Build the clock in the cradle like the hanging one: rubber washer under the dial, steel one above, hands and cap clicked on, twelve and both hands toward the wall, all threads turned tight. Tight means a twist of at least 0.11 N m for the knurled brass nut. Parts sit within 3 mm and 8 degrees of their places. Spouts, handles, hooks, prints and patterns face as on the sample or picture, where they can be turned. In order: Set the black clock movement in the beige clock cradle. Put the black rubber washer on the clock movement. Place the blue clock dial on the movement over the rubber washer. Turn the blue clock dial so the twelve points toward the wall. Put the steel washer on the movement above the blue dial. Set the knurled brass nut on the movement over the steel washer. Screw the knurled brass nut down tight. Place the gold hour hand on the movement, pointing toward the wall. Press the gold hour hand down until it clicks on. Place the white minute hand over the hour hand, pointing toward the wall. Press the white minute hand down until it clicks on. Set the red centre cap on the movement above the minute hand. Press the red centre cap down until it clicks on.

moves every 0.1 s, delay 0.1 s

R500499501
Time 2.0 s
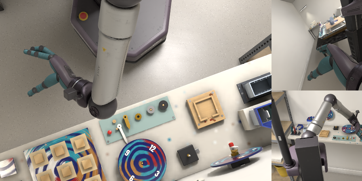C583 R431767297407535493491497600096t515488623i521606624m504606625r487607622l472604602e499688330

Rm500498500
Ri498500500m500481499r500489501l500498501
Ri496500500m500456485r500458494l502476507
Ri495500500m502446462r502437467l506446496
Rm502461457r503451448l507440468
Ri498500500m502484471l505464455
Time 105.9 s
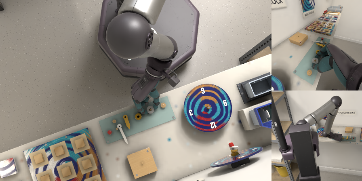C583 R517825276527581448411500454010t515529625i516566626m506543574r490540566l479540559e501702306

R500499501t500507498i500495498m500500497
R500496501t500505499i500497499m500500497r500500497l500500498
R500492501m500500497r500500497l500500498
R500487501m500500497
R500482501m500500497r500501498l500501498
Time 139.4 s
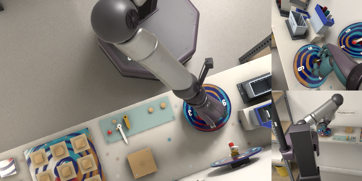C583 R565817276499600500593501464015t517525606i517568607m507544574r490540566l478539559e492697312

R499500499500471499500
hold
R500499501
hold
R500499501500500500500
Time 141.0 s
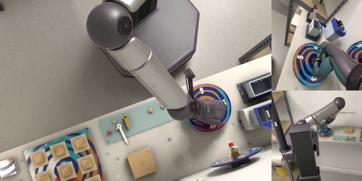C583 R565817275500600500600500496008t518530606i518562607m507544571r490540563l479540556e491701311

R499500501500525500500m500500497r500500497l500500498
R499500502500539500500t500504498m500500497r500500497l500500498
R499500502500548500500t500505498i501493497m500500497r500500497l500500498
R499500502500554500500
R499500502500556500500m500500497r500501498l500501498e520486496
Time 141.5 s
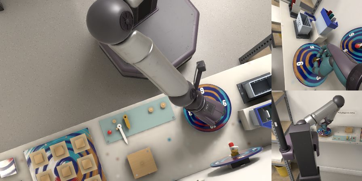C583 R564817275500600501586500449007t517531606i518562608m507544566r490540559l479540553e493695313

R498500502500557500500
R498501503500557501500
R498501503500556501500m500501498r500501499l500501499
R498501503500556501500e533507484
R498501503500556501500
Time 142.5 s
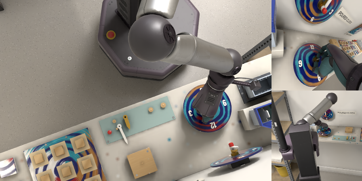C583 R564817276501600500451500413008t517531607i518562608m507545562r490542556l478541551e515700302

R501501503500556501500e523526489
R501501503500557500500
R501501503501557500500
R501500503501552500500
R501500503501544500500
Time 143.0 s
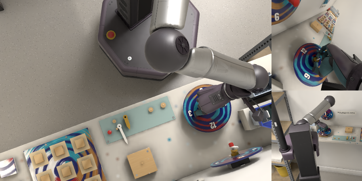C583 R564817276500600500404500472008t517531607i518562608m507545562r490542556l478541551e523710299

R501500502500532500500
R501501502500521500500e501512498
R500500502500512500500
R500500501
hold
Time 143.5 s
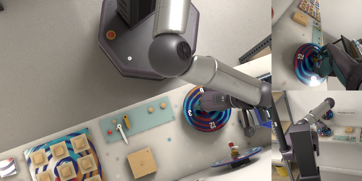C583 R564817277500600500400500503008t518531607i518562608m507545562r490542556l478541551e524714298

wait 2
R500500501500499500500t500502499i500497499
R500500501500496500500t499500500i500499500
R500500501500487500500t500498500i500502500
R499499501500476500500t500495501i500504500
R498497500500459500500t500494500i500506499m500499503r500499502l500499501
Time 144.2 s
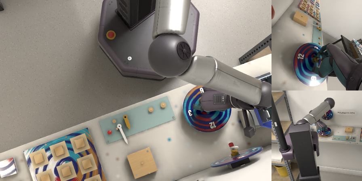C583 R564817277500600500400500496010t517529607i518563608m507545562r490542556l478541551e524713298

R498496500500445500500t500497500m500499506r500499504l500499504e488475506
R498496500500435500500m500500507l500499503e481470509
R499498500500431500500m500500506r500499506l501499505e476470511
R499498500499430500500m499500505l501499504
R499499500499430500500m499499504r500499505l501499504e467472515
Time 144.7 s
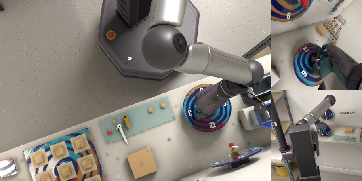C583 R564816276500600500432500426016t517525607i518569607m507544571r490541563l478540556e517702302

R500499500500430500500r500500502
R500499500500430500500r500500501e458479519
R500499500500430499500
R500499500500430499500
R500500500500430499500
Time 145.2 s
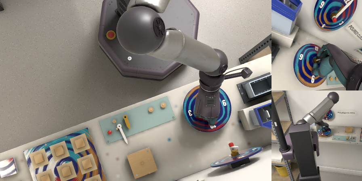C583 R564816275500600500523500403016t517525607i518569607m506543574r490540566l479539559e502693309

R500500500500430500500
R499502500500430500500
R499502500500431500500e474525503
R498502500500441499500
R498501500500453499500
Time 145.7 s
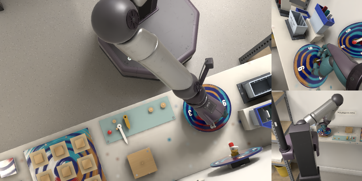C583 R565817276499600500590501456016t517525607i518569607m506543574r490540566l479539559e493695312

R499500500500471499500
hold
hold
hold
hold
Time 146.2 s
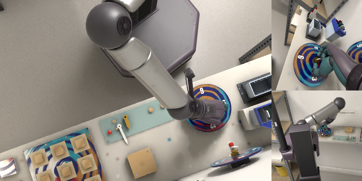C583 R565817275500600500600500497016t517525607i518569607m506543574r490540566l479539559e490702312

hold
hold
hold
R501499500
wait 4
Rt500505499i500495500
hold
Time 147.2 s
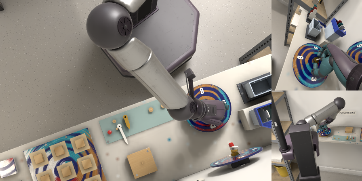C583 R565817275500600500600500497014t517526607i518567607m506543574r490540566l479539559e491702311

Rt500504500i500495500
Rt500497500i500495500
Ri501495500
Rt500498500i500499500
Rt500503499i500498499
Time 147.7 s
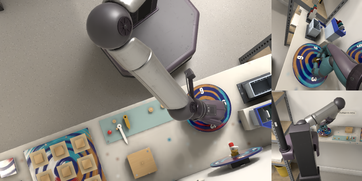C583 R565817275500600500600500497011t517526606i518561608m506543574r490540566l479539559e491702311

Rt500506499i500497498m501500497r500500497l500501498
Rt501507498i501495497l501500497
Rm500500497r500500497l501501497
R500499502500504500500t501506498i501493498m500500497r500500497l501501498
R499500502500512500500i501493497m500500497l500500498
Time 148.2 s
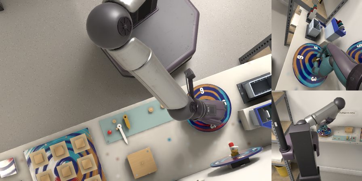C583 R565817275500600500600500496007t518530606i518561608m506543570r490540562l479540556e491702311

R499500502500525500500t500505498m500500497r500500497l500500498
R499500502500539500500m500500497l500500498
R499500502500549500500m500500497r500501497l500501498
R499500502500554500500
R499500502500556500500m500501498r500501498l500501498e520485496
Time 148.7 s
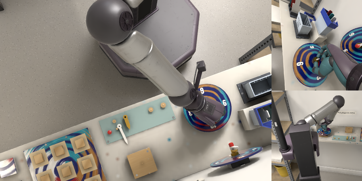C583 R565817275500600500586500449007t517530607i518561608m507543565r490541558l478541553e492696313

R498500502500556500500
R498500503500556501500
R498500503500556501500m500501499r500501499l500501499e531502486
R499500503500556501500
R499500503500557501500e533513483
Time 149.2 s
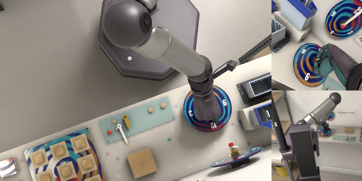C583 R564817275501600500526500403008t517530607i518561608m506545563r490542556l478542551e502694309

R499500503500557501500
R500500503500557501500
R500500503500556501500e532521485
R501500503500556501500
R501500503500556500500
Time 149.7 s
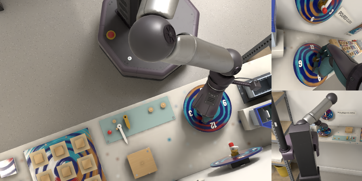C583 R564817276501600500451500413008t517530607i518561608m506545563r490542556l478542551e515701302

R501500503500556500500e523527489
R501500503500557500500
R501500503501557500500
R501500502501552500500
R502500502501543500500
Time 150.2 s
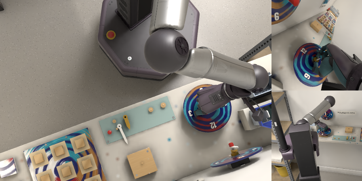C583 R564817277500600499404500472008t517531607i518561608m506545563r490542556l478542551e522710299

R502500502500532500500
R501500501500521500500
R501500501500512500500
hold
hold
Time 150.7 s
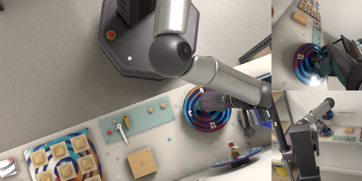C583 R564817277500600500400500502008t517531607i518562608m506545563r490542556l478542551e524714298

hold
R500500501500499500500t500504498i501495498r500501500
R500500501500497500500t500501499i500498499e498503500
R500499501500488500500t500499500i500501500r500499500
R499499501500476500500t500496501i500503500r500499500
R498497500500459500500t499494501i499505500
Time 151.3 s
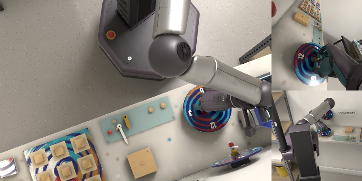C583 R565817277500600500400500492010t517529607i518564608m506545563r490542556l478542551e523713298

R498496499500444500500t499495500i499506500m500499505r500499504l501498503
R498496499500435500500t500498499i500503499m500500506l500499503e481469509
R498497500500431500500t500500499m500500506r500499507l501498506e475470511
R499499500500430500500t500501500m500500506l500499503
R499499500500430500500m500499505r500500504l501498503e466472515
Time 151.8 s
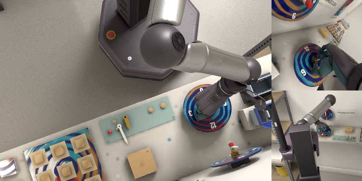C583 R564816276500600500440500420016t517525606i517568607m506544571r491540563l478540556e516702302

R500499500500430500500l501499503
R500499501500430499500r500500502e459478520
R500499501500430499500m500500501
R500499501500430499500
R500499500499430499500l500500501
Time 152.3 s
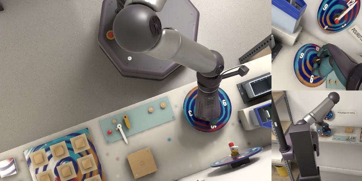C583 R565816275500600501523501403015t517526607i517568607m506543574r491540566l479539559e505694308

R500500500499429499500
R499502500500429500500
R498502500500431500500e476524502
R498502500500441500500
R499501499500454499500
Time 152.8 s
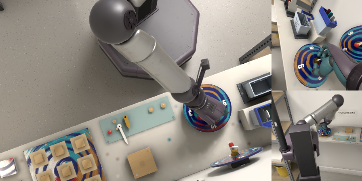C583 R565817276499600500596501472015t517526607i517568607m506544574r491540566l479539560e492697312

R499500499500471499500
R500500500
hold
hold
hold
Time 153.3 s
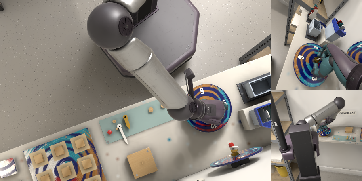C583 R565817275500600500600500498015t517526607i517568607m506544574r491540566l479539560e491701311

Rt501505500i500496501
hold
Ri500495500
Rt500497500i501495500
Ri501495500
Rt500499499i500499499
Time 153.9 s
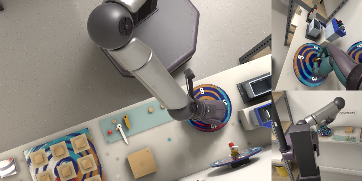C583 R565817275500600500600500497011t518527607i518561608m506544574r491540566l479539560e491701311

Rt500503498i500498498m500500498r500500499l500501499
Rt500506498i500496497m500500497r500500497l500500497
R499499501500501500500t500506498i501496498m500500497l501500497
R500499501500509500500t500506499i501494498m500500497r500500497l501500497
R500499501500519500500t500505498m500500497r499500497l501501497
R499499501500533500500i501493497m500500497
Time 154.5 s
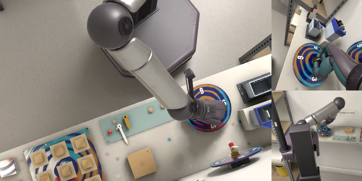C583 R565817275500600500600500493007t517530606i518561608m507544570r491540562l479539556e491700312

R499500501500544500500m500500497r500500497l500500498
R499500501500551500500m500500497l500500498
R499500502500554500500m500500497r500501497l500500498
R498500502500555500500e521488494
R498500502500556501500m500501497l500501499e526494490
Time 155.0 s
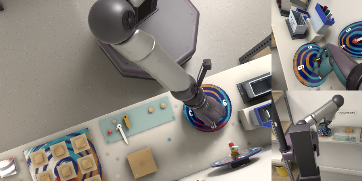C583 R565817275501600500577500436007t517530607i518561608m507544565r490541558l479540553e495694312

R498500502500556501500
R498500503500556501500r500501499l500501499
R499500503500556501500e533510484
R499500503500556501500
R500500503500556501500r499501499l500501499e533518483
